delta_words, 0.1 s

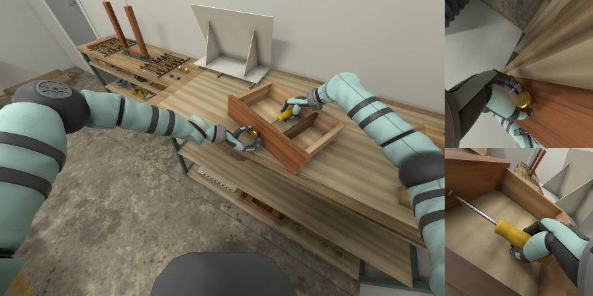R 252 425 468, -18 97 -13, -56 1 83, 0, tips 12 34 103, 17 44 104, 4 41 103. L 107 401 361, 81 1 58, -49 -51 70, 34, tips 12 -16 105, 21 -63 106, 5 -62 106. Base. Head 0 42. Camera 464, 0 80 60, 100 0 0

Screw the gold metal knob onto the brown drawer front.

R near 1 tipaway 0t504512496i500490496m500499500 L right 0 close 1t500499500i500501500 B500500500
